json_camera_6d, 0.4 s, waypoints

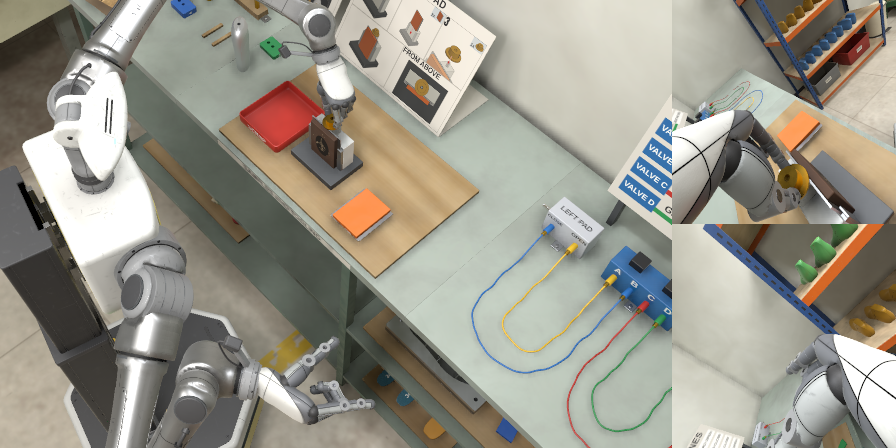R 22 241 1302, 88 -35 33, 46 81 -37, 71, tips 9 -10 133, 16 108 136, 7 47 81, -11 43 71. L -8 -249 1917, -2 52 86, -48 -75 44, 14, tips 15 -29 134, 17 -69 135, 7 -48 67, -11 -46 60. Base. Camera 1677, 2 -52 -85
{"right": {"position": [0.022, 0.241, 1.302], "rotation": [0.139, -0.480, -0.866, 0.458, 0.806, -0.374], "gripper": 0.071, "thumb": [0.009, -0.010, 0.133], "index": [0.016, 0.108, 0.136], "middle": [0.007, 0.047, 0.081], "ring": [-0.011, 0.043, 0.071]}, "left": {"position": [-0.008, -0.249, 1.917], "rotation": [-0.875, 0.404, -0.268, -0.484, -0.754, 0.443], "gripper": 0.014, "thumb": [0.015, -0.029, 0.134], "index": [0.017, -0.069, 0.135], "middle": [0.007, -0.048, 0.067], "ring": [-0.011, -0.046, 0.060]}, "base": [0.000, 0.000, 0.000]}

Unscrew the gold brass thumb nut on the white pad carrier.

{"right": {"position": [0.023, 0.241, 1.303], "rotation": [0.139, -0.481, -0.866, 0.458, 0.806, -0.375], "gripper": 0.071, "thumb": [0.009, -0.010, 0.133], "index": [0.016, 0.112, 0.134], "middle": [0.007, 0.047, 0.081], "ring": [-0.011, 0.043, 0.071]}, "left": {"position": [-0.008, -0.250, 1.916], "rotation": [-1.000, 0.010, -0.026, -0.022, -0.856, 0.517], "gripper": 0.016, "thumb": [0.015, -0.027, 0.134], "index": [0.016, -0.071, 0.134], "middle": [0.007, -0.048, 0.067], "ring": [-0.011, -0.046, 0.060]}, "base": [0.000, 0.000, 0.000]}
